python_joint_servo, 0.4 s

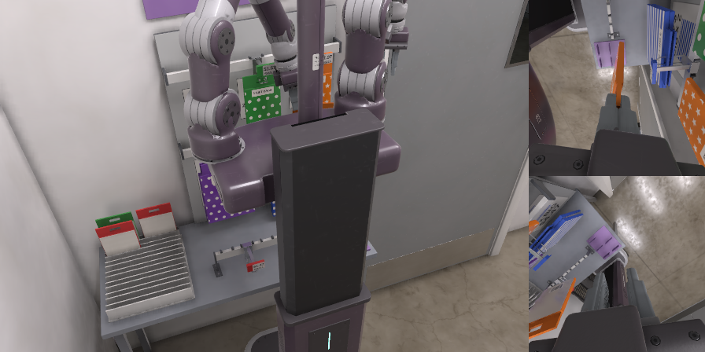R joints 45 -2 10 129 0 42 -15, 243 -376 622, 0 -1 -100, -50 -87 1, 26. L joints -50 6 23 116 17 29 109, 248 -89 568, -3 -18 -98, 96 -29 2, 4. Torso joints 988. Base. Camera -819 320 1184, 76 -21 -61, -31 -95 -6
right.servo_j([0.789, -0.036, 0.176, 2.259, -0.006, 0.734, -0.263])
right.gripper.move(0.026)
left.servo_j([-0.881, 0.103, 0.406, 2.027, 0.294, 0.504, 1.904])
left.gripper.move(0.004)
torso.move(0.988)
base.move(0.000, 0.000, 0.000)

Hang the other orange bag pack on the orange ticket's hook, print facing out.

right.servo_j([0.789, -0.037, 0.176, 2.260, -0.005, 0.734, -0.264])
left.servo_j([-0.898, 0.224, 0.267, 1.806, 0.230, 0.670, 2.287])
left.gripper.move(0.000)
